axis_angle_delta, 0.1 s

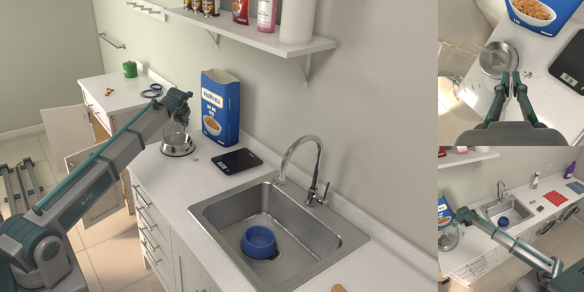R 791 424 1119, 37 43 -82, 58 -80 -16, 6. Camera 99 -895 1887, 48 71 -52, 83 -56 0

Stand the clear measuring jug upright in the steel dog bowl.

position: 2.4 4.0 -0.2; rotation: -0.86 -0.50 0.00 3.0; gripper: 0.0
